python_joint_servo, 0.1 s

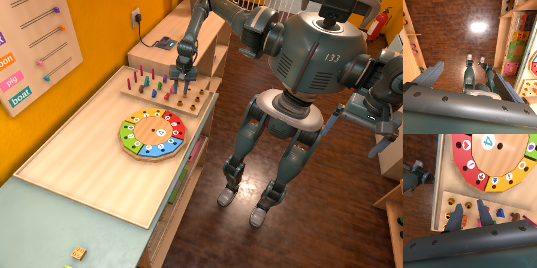R joints 87 118 -109 137 -110 72 -21, 209 -439 168, 6 -5 -100, 68 -73 8, 32. L joints 121 52 -90 116 -62 103 -113, 358 201 437, 0 0 -100, 0 -100 0, 110. Torso joints 488. Base. Camera 950 81 911, -59 -31 -75, -55 83 10
right.servo_j([1.514, 2.060, -1.906, 2.387, -1.916, 1.249, -0.372])
right.gripper.move(0.032)
left.servo_j([2.111, 0.909, -1.577, 2.019, -1.081, 1.795, -1.975])
left.gripper.move(0.110)
torso.move(0.488)
base.move(0.000, 0.000, 0.000)

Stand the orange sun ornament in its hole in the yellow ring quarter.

right.servo_j([1.499, 2.237, -1.963, 2.364, -1.915, 1.194, -0.376])
left.servo_j([2.109, 0.910, -1.579, 2.021, -1.083, 1.794, -1.975])
torso.move(0.489)
